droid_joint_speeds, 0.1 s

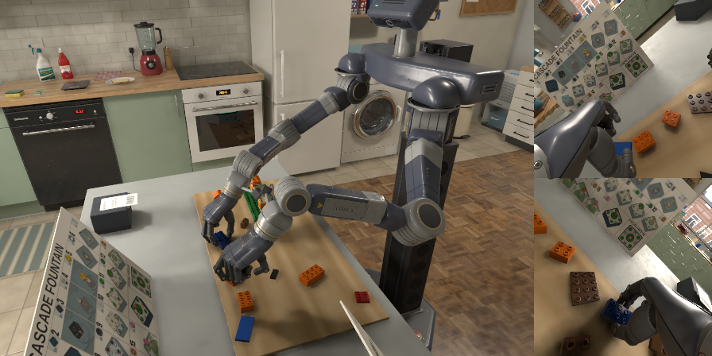R joints -9 66 -59 44 30 -61 37, 653 87 26, 0 0 -100, 97 25 0, 29, tips 15 23 125, 24 66 126, 6 66 126, -10 40 66, -21 39 60. L joints 47 65 -58 68 49 -70 6, 646 346 98, 0 0 -100, -100 3 0, 31, tips 15 -15 108, 16 -79 109, 6 -43 74, -10 -40 66, -21 -39 60. Torso joints 565. Base. Camera 767 972 699, -25 -84 -47, -95 30 -3

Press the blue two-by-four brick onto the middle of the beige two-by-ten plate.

[0.00, 0.00, 0.00, 0.00, 0.00, 0.00, 0.00, 0.87, 0.010, 0.128, -0.038, -0.009, -0.058, -0.018, 0.000, -0.057, -0.017, 0.001, -0.001, -0.015, 0.008, 0.010, -0.020, 0.00, 0.00, 0.00, 0.00, 0.00, 0.00, 0.00, 0.68, 0.000, 0.000, 0.000, 0.000, 0.000, 0.000, 0.000, 0.000, 0.000, 0.000, 0.000, 0.000, 0.000, 0.000, 0.000, 0.000, 0.000, 0.000, 0.00]
